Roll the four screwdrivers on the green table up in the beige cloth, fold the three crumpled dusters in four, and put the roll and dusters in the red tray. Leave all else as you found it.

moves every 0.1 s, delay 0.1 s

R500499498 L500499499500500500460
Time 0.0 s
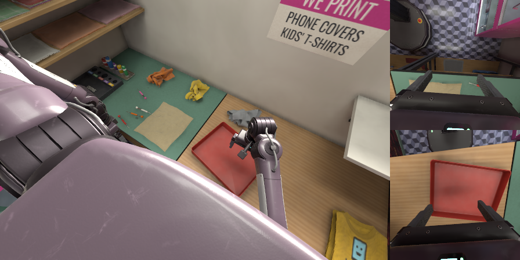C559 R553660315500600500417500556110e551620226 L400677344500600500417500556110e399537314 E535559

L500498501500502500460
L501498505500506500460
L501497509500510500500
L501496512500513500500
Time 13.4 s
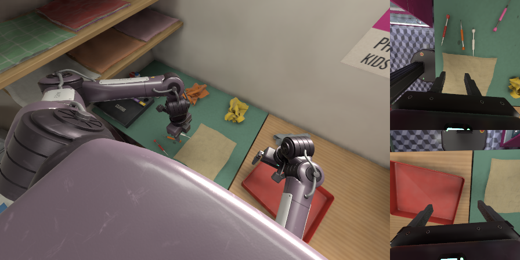C560 R576660297500600499413501549110e547621215 L485662337500600500556500583045e417576321 E535559

hold
B500500500
B500502500
B500504500
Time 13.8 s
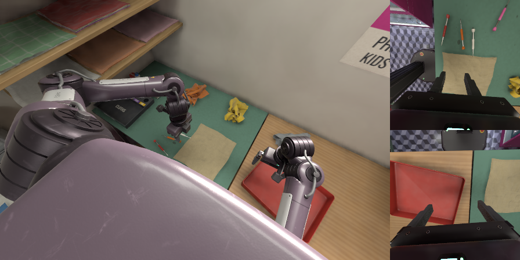C559 R575660298500600500413500549110e544622217 L484661337500600500556500583045e413577323 E535559

B500506500
B500506500
B500506500
B500507500
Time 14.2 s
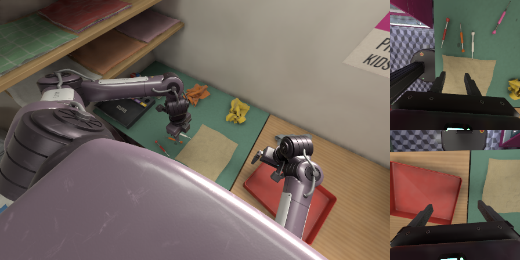C559 R575660298500600499413500549110e546622216 L484661337500600500556500583045e415576322 E535559

B500507500
B500508500
B500508500
B500509500
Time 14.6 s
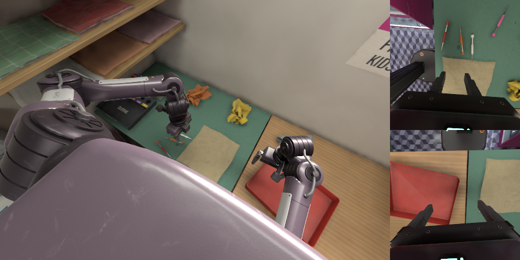C559 R575660298500600500413500549110e545622216 L484661337500600500556500583045e414576322 E535559

B500510500
B500510500
B500510500
B500510500
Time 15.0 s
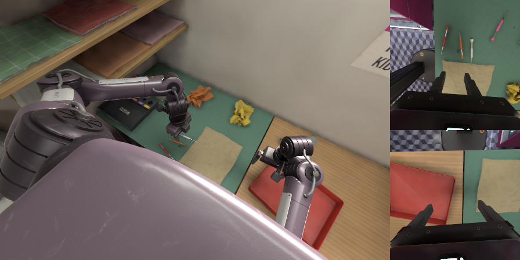C559 R575660298500600500413500549110e545622216 L484661337500600500556500583045e415576322 E535559

B500510500
B500510500
B500511500
B500511500
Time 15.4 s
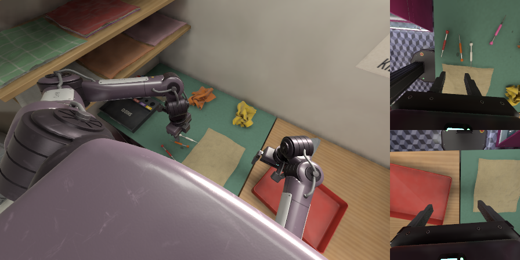C559 R575660298500600500413500549110e545622216 L484661337500600500556500583045e415576322 E535559

B500510500
B500510501
B500509500
B500509500
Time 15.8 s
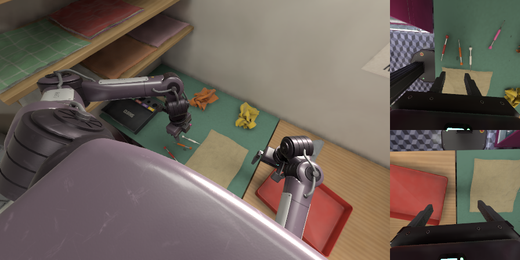C559 R575660298500600500413500549110e545622216 L484661337500600500556500583045e415576322 E535559

B500509500
B500508500
B500507500
B500507500
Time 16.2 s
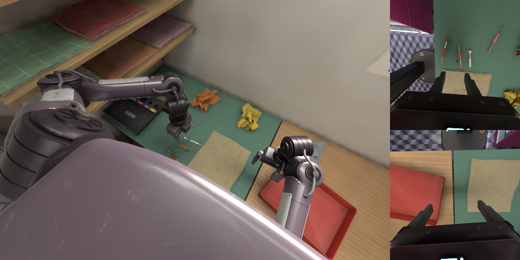C559 R575660298500600500413500549110e545622216 L484661337500600500556500583045e415576322 E535559

B500506500
B500505500
B500504500
B500503500
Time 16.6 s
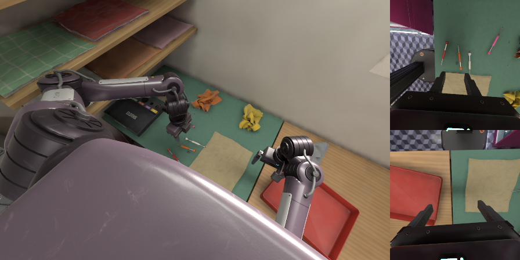C559 R575660298500600500413500549110e545622216 L484661337500600500556500583045e414576322 E535559

B500503500
hold
hold
hold
